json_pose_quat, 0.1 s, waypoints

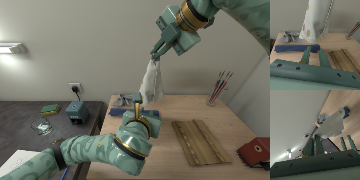R 539 -71 1206, 52 41 -75, -50 -56 -66, 9. L 460 -46 1002, 85 -27 -45, -32 -95 -3, 27. Base. Head 0 36. Camera 188 0 1308, 81 0 -59, 0 -100 0
{"right": {"position": [0.539, -0.071, 1.206], "rotation": [0.311, -0.865, 0.352, -0.174], "gripper": 0.009}, "left": {"position": [0.460, -0.046, 1.002], "rotation": [0.071, 0.839, -0.148, 0.520], "gripper": 0.027}, "base": [0.000, 0.000, 0.000], "head": [0.001, 0.629]}

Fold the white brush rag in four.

{"right": {"position": [0.539, -0.072, 1.205], "rotation": [0.311, -0.866, 0.350, -0.176], "gripper": 0.006}, "left": {"position": [0.462, -0.064, 1.010], "rotation": [0.060, 0.812, -0.090, 0.574]}, "head": [0.001, 0.647]}
